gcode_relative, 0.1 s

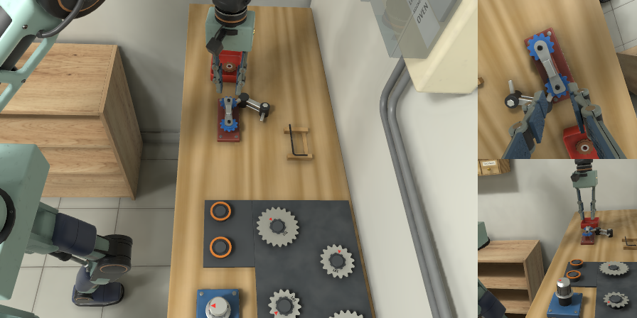R 467 380 104, 2 -4 -100, -99 13 -3, 32. Base. Camera 440 -264 769, 6 55 -84, 100 -2 6

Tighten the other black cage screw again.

G91 G1 X-2.4 Y-6.2 Z3.9 A-1.6 B-0.8 C5.3 S48.4
